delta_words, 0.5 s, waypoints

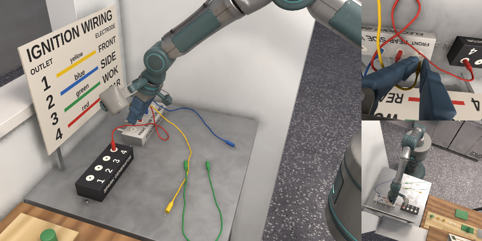R -148 556 844, -39 91 15, -49 -7 -87, 10. Camera 1499, 1 55 83, 100 -1 0

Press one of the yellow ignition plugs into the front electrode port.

R left 2 down 13 away 3 tipaway 2 ccw 4 tipleft 1 close 10
